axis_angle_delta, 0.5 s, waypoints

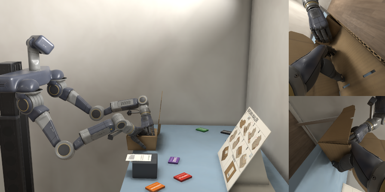R 647 -72 876, 65 -3 -76, 4 100 -1, 17, tips 17 32 123, 21 65 125, 4 63 123, -12 64 122, -28 66 109. L 664 80 865, 29 -4 -95, 7 100 -2, 93, tips 11 7 124, 20 -103 125, 4 -98 125, -12 -100 122, -28 -100 105. Base. Camera 727 -1708 1486, -5 98 -20, 100 5 -1

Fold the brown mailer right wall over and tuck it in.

right position: 0.2 -0.4 0.6; rotation: 0.60 -0.61 0.51 0.8; gripper: 0.0; thumb: -0.2 3.3 -1.4; index: -0.1 -2.2 -0.8; middle: 0.1 -1.1 -0.4; ring: 0.0 -0.8 -0.2; little: 0.0 -0.5 0.0
left position: 0.0 0.1 -2.4; rotation: 0.80 0.60 0.02 1.7; gripper: 7.8; thumb: 0.4 -0.9 0.2; index: 0.2 0.6 0.2; middle: 0.0 -0.1 0.0; ring: 0.0 0.0 0.0; little: 0.0 0.0 0.0
base: 0.0 0.0 0.0
